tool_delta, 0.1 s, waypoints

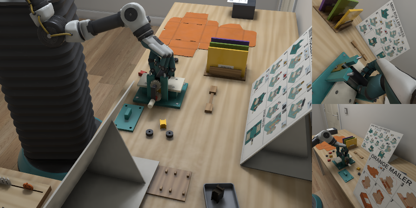R 7 631 979, -9 95 -30, 96 0 -27, 22, tips 15 28 124, 23 65 125, 6 65 125, -10 43 56, -22 42 51. Base. Camera 720, -1 61 79, 100 1 0

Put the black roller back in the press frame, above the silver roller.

R502500505500499500486t501522493i499489497m500489496r500500500l500500500 B500501500
